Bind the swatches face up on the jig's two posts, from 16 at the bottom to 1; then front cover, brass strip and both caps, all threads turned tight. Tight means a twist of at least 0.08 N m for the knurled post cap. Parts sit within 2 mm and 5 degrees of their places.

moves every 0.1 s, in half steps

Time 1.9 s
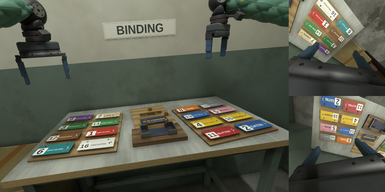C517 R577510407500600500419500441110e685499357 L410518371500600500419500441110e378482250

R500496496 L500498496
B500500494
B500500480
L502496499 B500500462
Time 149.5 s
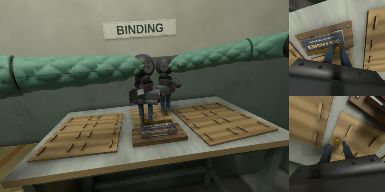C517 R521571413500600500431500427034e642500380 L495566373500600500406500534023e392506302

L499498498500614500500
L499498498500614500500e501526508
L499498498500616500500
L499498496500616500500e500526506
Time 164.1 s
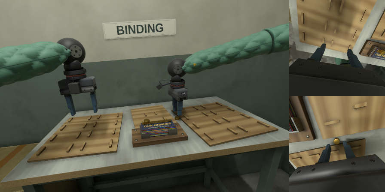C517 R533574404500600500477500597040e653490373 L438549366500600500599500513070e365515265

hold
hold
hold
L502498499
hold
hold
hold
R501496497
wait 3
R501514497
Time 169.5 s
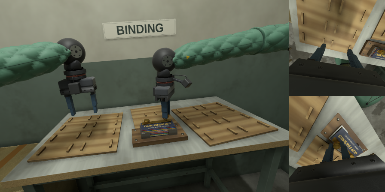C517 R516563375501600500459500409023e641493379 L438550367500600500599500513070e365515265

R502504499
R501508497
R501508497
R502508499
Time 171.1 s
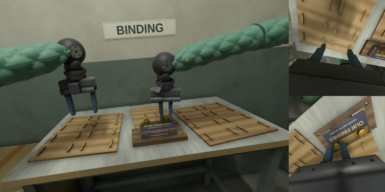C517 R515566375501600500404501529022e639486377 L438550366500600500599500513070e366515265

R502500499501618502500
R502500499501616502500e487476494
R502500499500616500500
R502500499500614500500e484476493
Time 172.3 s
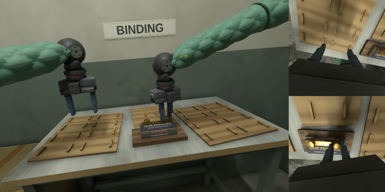C517 R515566375500600500596500529022e633465369 L438550366500600500599500513070e366515265

R501500497500612500500
R501500497502614499500
R502498499502618499500e463454478
R501498497500618500500
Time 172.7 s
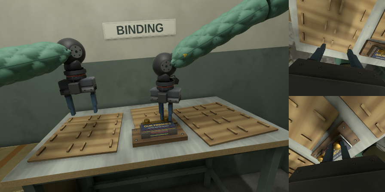C517 R515567375500600500586500448022e628454363 L438550367500600500599500513070e366515265

R501498497500604500500e482492499
R502498499500582500500
R504498499500548500500
R502498499
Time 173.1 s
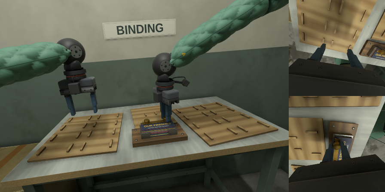C517 R515567375501600500542500409022e626450361 L438550367500600500599500513070e366515265

hold
hold
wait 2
R502498499501500502500 L504496499
hold
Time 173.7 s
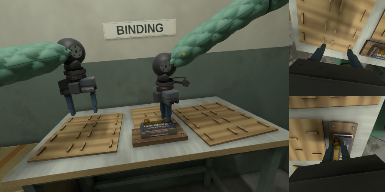C517 R515567375500600500541500409022e626450361 L438549366500600500599500513070e366515265

hold
R502498499500500500500
hold
hold
R502498499500500500511
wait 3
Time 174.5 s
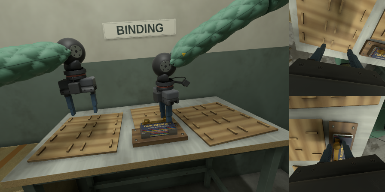C517 R515567375500600500541500409033e626450361 L438549366500600500599500513070e366515265

hold
hold
R503498497500484500500
R503498497500454500500e511540528
R502498499500430500500e529576546
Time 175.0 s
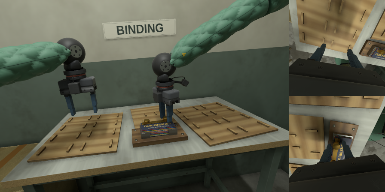C517 R515567375501600500554500416033e627453362 L438549366500600500599500513070e366515265

R503496501500418500500 L504498500
R504498500500414500500
R501494497500402500500
R501496497500392500500
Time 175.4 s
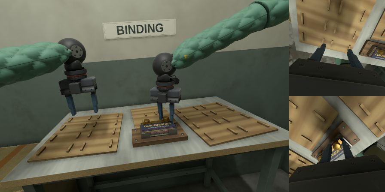C517 R515566375501600500594500465033e633465369 L439550367500600500599500513070e366515265

R502496499500386500500e510548524
R502498499498384501500
R502496499500384500500e506542521
R502498499500386500500
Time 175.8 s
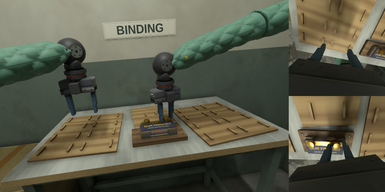C517 R515566375500600500588500547033e637474373 L439550367500600500599500513070e366515265

R501496497500386500500e500538517
R501498497500384500500
R501496497500384500500e502538516
R502500499500386500500
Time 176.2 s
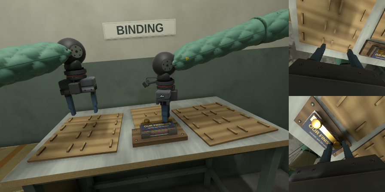C517 R515566375500600500524500597033e638481375 L439549367500600500599500513070e366515265

R502498499500384500500e500534515
R501498497498386501500
R501496497500386500500e496532512
R502498499500384500500
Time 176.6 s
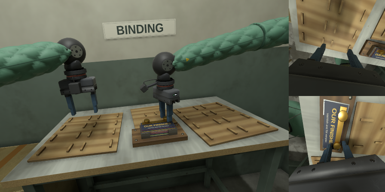C517 R515566375500600500443500582033e640487377 L439550367500600500599500513070e366515265

R502498499500384500500e494530511
R502500499500384500500
R501498497500384500500e496528510
R503498497500388500500
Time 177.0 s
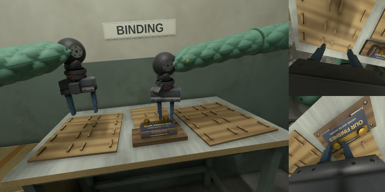C517 R515566375500600500401500511033e640493379 L439550367500600500599500513070e366515265

R502496499500386500500e493526509
R502496499500386500500
R502498499500398500500
R501498497500420500483e492520507
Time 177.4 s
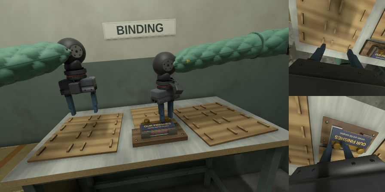C517 R516566375500600500418500443033e641498380 L439549367500600500599500513070e366515265

R501498497500452500500
R501496497502482499500
hold
R502498499500504500500
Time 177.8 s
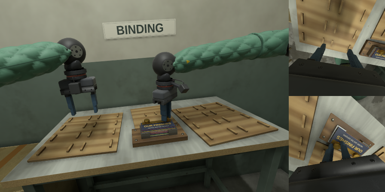C517 R516566375500600500438501421023e641498380 L439549367500600500599500513070e366515265

R502498499500528500500
R502498499500558500500
R502498499500586500500e491488499
R502498499500606500500
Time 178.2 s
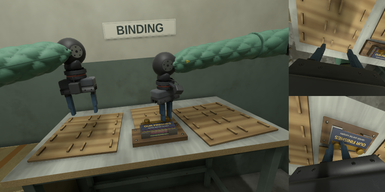C517 R516566375500600500414500450023e641496380 L439549367500600500599500513070e366515265

R502498499500614500500e490482497
R502498499500614500500
R502498499500614500500e490482497
R502498499500614500500
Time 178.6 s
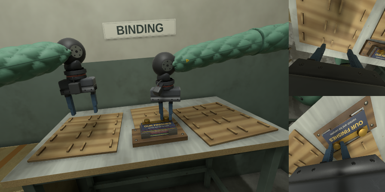C517 R515566375500600499405501531023e640491379 L439549367500600500599500513070e366515265

R502498499502614499500e490480497
R502498499502616499500
R502498499500616500500e490476496
R501498497501616502500
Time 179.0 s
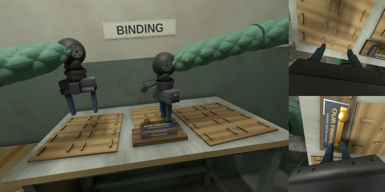C517 R515566375500600499460501592023e639486377 L439550367500600500599500513070e366515265

R503498497502616499500e487476494
R504498499500616500500
R502498499500616500500e486474493
R502498499500614500500
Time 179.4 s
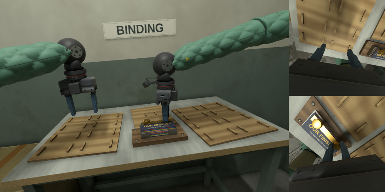C517 R515566375500600500542501591023e638480375 L439550367500600500599500513070e366515265

R501498497500614500500e484472493
R501498497500616500500
R501498497502616499500e479468491
R501498497500616500500
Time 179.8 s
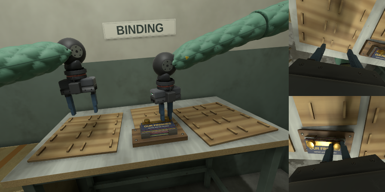C517 R515566375500600500596500528023e636472372 L439550367500600500599500513070e366515265

R501498497500614500500e478468489
R501498497500616500500
R501498497500612500500e473464487
R501498497500612500500
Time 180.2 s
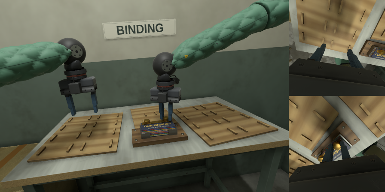C517 R516566375500600500585500448023e633464368 L439549367500600500599500513070e366515265

R501498497500600500500
R501498497500582500500
R502498499500550500500
hold
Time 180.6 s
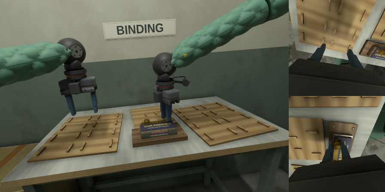C517 R516566375500600500542500409023e630458365 L438549366500600500599500513070e366515265

R502498499500504500500
hold
hold
R502498499500500500510
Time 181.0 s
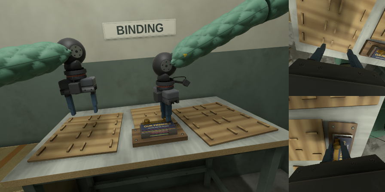C517 R516566375501600500540500408023e630457365 L438549367500600500599500513070e366515265

hold
hold
hold
R501498497501496502500
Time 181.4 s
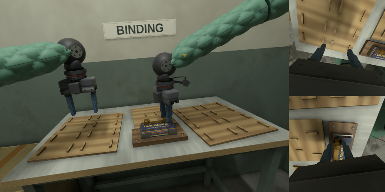C517 R515566375501600500541500409033e630458365 L438550367500600500599500513070e366515265

R501498497501472502500e496514510
R502496499500442500500
R502496499500414500500
R502498499500396500500
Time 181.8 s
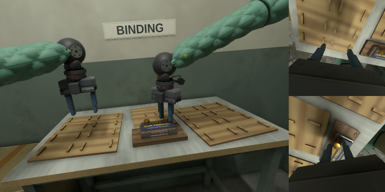C517 R515566375500600500578500438033e632462367 L438549366500600500599500513070e366515265

R502498499500388500500e509548527
R502498499500384500500
R503498497500386500500
R504498499500386500500e506546521
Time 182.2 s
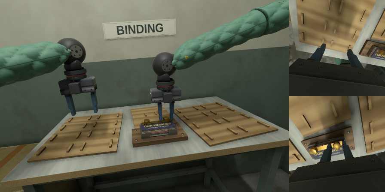C517 R516566375500600500598500518033e636471371 L438550366500600500599500513070e366515265

R502496499500386500500
R499496498500386500500e499538518
R502498499500386500500
R502498499500384500500e500538517
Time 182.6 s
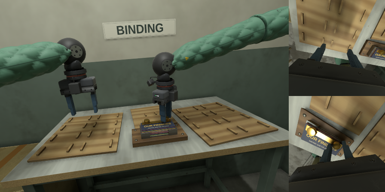C517 R515566375500600500552500585033e638478374 L438549367500600500599500513070e366515265

R502498499500384500500
R501498497500388500500e500536515
R501498497500386500500
R501498497500386500500e499532513
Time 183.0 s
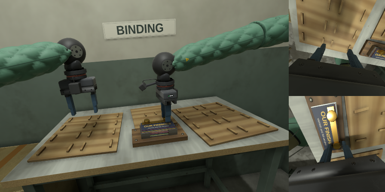C517 R515566375500600500481500598033e639485377 L439550367500600500599500513070e366515265

R502498499500388500500
R502498499500386500500e498530512
R502498499500384500500
R502498499500386500500e498530512
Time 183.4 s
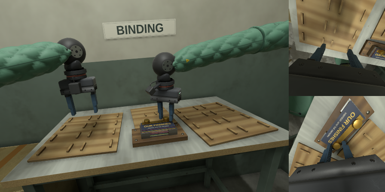C517 R515566375500600500409500542033e640490378 L439549367500600500599500513070e366515265

R502498499500386500500
R501498497499384498500e494528511
R501498497500384500500
R501496497500386500500e495526509
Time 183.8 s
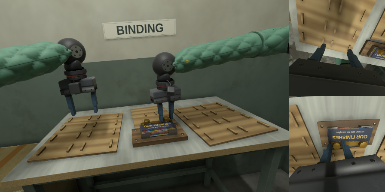C517 R515566375500600500405500470033e641496380 L439550367500600500599500513070e366515265

R502498499500400500500
R501498497500420500484
R501498497500452500500e491512506
R502496499500482500500
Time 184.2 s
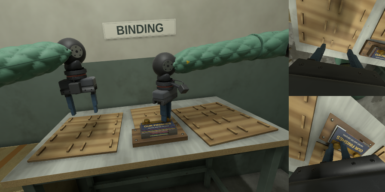C517 R515566375500600500438500422022e641499380 L439549367500600500599500513070e366515265

hold
R502496499500504500500
R502496499500528500494
R502496499500558500500
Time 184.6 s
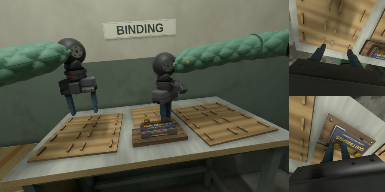C517 R515566375500600500428500431022e641498380 L439549367500600500599500513070e366515265

R501496497500586500500e491488499
R501496497500604500500
R501496497500612500500e490482497
R502496499500616500500
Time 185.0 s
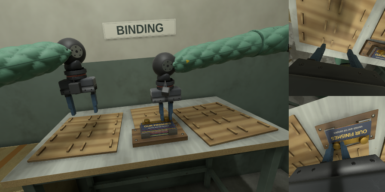C517 R515566375500600500400500500022e640494379 L439549367500600500599500513070e366515265

R502496499500614500500e490482497
R502496499500616500500
R501496497500614500500e490480497
R501498497500614500500
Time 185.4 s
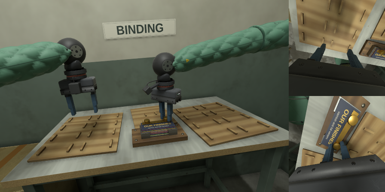C517 R515566375500600499433501575022e640489378 L439549367500600500599500513070e366515265

R501496497502614499500e488478496
R502496499502614499500
R502496499500616500500e487476494
R502496499501614502500
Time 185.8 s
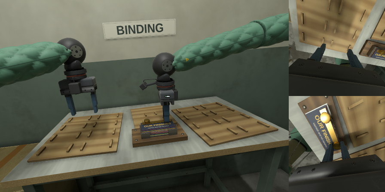C517 R515566375500600499512500599022e639484376 L439549367500600500599500513070e366515265

R502496499500616500500e487476494
R502496499500614500500
R502498499502614499500e482470492
R501498497500614500500
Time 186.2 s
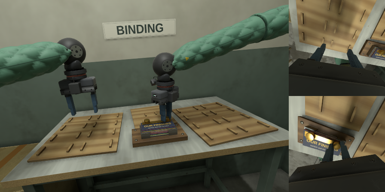C517 R515567375500600500582500557022e637477374 L439549367500600500599500513070e366515265

R501498497500614500500e482470492
R502498499500614500500
R502498499500614500500e478468489
R502498499500618500500
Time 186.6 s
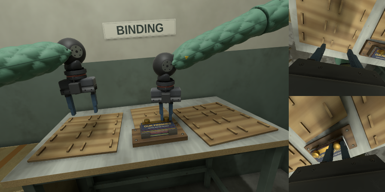C517 R515567375500600500597500477022e635469371 L439550367500600500599500513070e366515265

R502498499502618499500
R501498497502614499500e471464486
R501498497500598500500
R502498499500580500500
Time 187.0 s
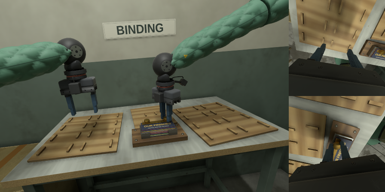C517 R515567375500600500554500416022e632461367 L439550367500600500599500513070e366515265

R502498499500550500500
hold
hold
hold
R502498499500500500511
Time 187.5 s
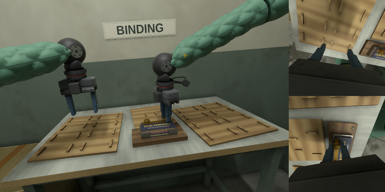C517 R515567375500600500541500409022e630459365 L439550367500600500599500513070e366515265

hold
hold
hold
R501496497501486502500e492508507
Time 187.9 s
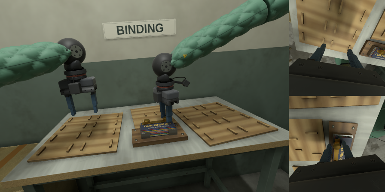C517 R515567375500600500542500409033e630459365 L438550367500600500599500513070e366515265

R501496497500458500500
R502496499500428500500
R504498500500404500500
R502498499500392500500e510548526
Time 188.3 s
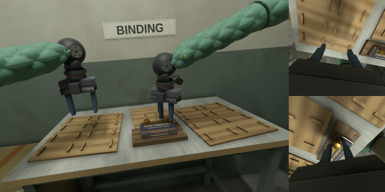C517 R515566375500600500579500438033e633464368 L438550366500600500599500513070e366515265

R502498499500386500500
R501498497500386500500e505544524
R501498497500384500500
R502496499500388500500e504542520
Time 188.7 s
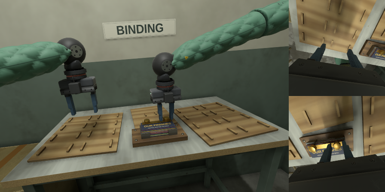C517 R515566375500600500596500527033e636472372 L439549366500600500599500513070e366515265

R504498499500386500500
R502498499500384500500e503542518
R501498497500386500500
R501496497500386500500e500536515
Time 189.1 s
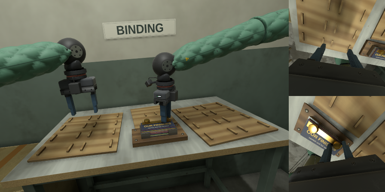C517 R515566375500600500543500590033e638480375 L439549367500600500599500513070e366515265

R502498499500388500500
R502498499500386500500e497534514
R501498497498384501500
R501498497500384500500e496532512
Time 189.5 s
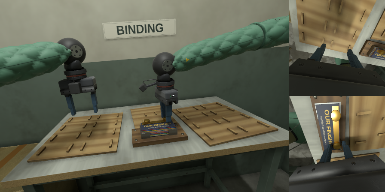C517 R515566375500600500461500592033e639486377 L439549367500600500599500513070e366515265

R502498499500386500500
R502496499500384500500e496530512
R502498499500384500500
R501498497500386500500e496528510
